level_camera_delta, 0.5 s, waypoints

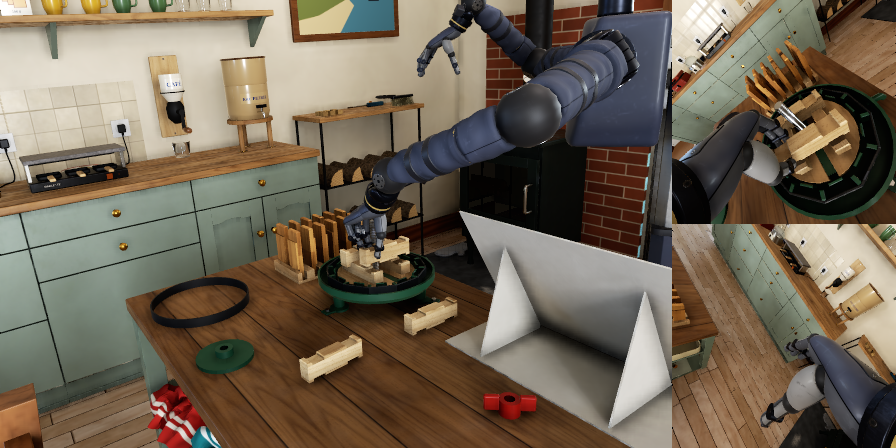R 319 71 1725, 0 100 0, -90 0 44, 96, tips 15 -12 123, 21 106 124, 4 106 125, -13 107 122, -28 104 102. L 50 425 1117, 3 100 2, 55 0 -83, 20, tips 16 -29 124, 24 -64 125, 7 -64 125, -10 -43 56, -22 -42 51. Base. Camera 560, -2 30 95, 100 7 0

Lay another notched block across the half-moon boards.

R500500501 L500509501502503499485t502476491i498512496m499513495r500500500l500500500 B500500500
